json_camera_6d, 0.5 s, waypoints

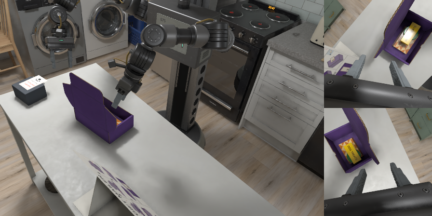R -441 -188 1170, 3 98 19, -82 13 -56, 59. L -165 -28 1017, -47 71 53, 28 -45 85, 60. Camera 918, 8 -76 -65
{"right": {"position": [-0.441, -0.188, 1.170], "rotation": [0.571, 0.139, -0.809, -0.821, 0.131, -0.556], "gripper": 0.059}, "left": {"position": [-0.165, -0.028, 1.017], "rotation": [-0.838, -0.546, -0.011, 0.279, -0.446, 0.850], "gripper": 0.060}}

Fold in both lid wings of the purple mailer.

{"right": {"position": [-0.443, -0.163, 1.190], "rotation": [0.571, 0.139, -0.809, -0.820, 0.131, -0.557], "gripper": 0.059}, "left": {"position": [-0.168, -0.004, 1.038], "rotation": [-0.837, -0.546, -0.010, 0.280, -0.445, 0.851], "gripper": 0.060}}
